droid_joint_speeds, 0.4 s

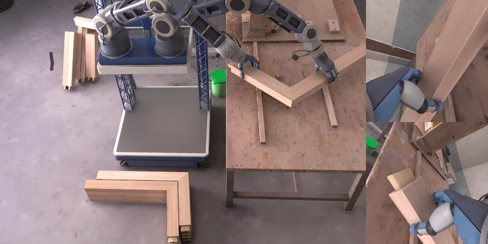R joints -63 53 10 78 -134 -32 68, 356 497 885, 17 18 -97, -74 67 0, 56, tips 13 5 105, 17 73 105, 3 74 105, -11 74 102. L joints 73 58 -10 68 53 23 -85, 385 826 885, -17 21 -96, -78 -63 0, 56, tips 13 -7 105, 17 -75 105, 3 -76 106, -10 -76 102. Torso joints 528. Camera 1668 393 2042, -65 -11 -75, -7 99 -8

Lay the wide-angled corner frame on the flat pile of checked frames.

[0.06, -0.04, 0.02, 0.08, 0.03, 0.02, -0.05, 0.49, 0.000, 0.000, 0.000, 0.000, 0.000, 0.000, 0.000, 0.000, 0.000, 0.000, 0.000, 0.000, -0.04, -0.05, 0.04, 0.10, 0.02, -0.08, -0.03, 0.50, 0.000, 0.000, 0.000, 0.000, 0.000, 0.000, 0.000, 0.000, 0.000, 0.000, 0.000, 0.000, 0.000]
